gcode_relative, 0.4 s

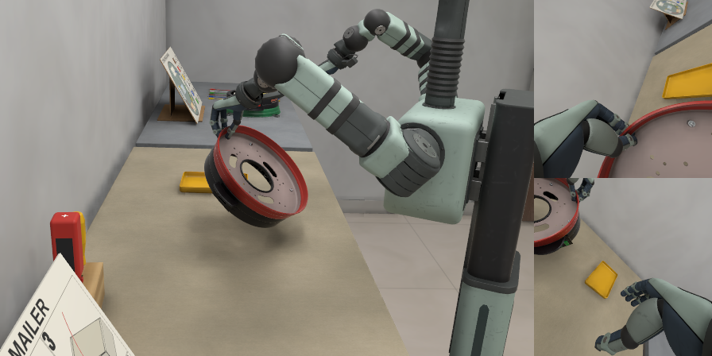R 431 -288 278, 1 0 -100, 97 26 1, 70, tips 12 -2 104, 17 81 106, 3 81 105, -11 81 102. L 539 49 240, 18 -4 -98, -98 11 -18, 0, tips 13 -30 104, 17 -40 105, 5 -42 104, -10 -39 101. Base. Camera -103 1272 611, 37 -87 -33, -91 -41 5

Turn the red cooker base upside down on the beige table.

T1 G91 G1 X-0.4 Y-0.5 Z0.6 A-0.1 B0.0 C-0.3 S70.0
T2 G91 G1 X7.7 Y3.7 Z-29.0 A1.4 B9.3 C7.9 S0.0
T2 M100 (middle) 0.4 1.3 -1.1
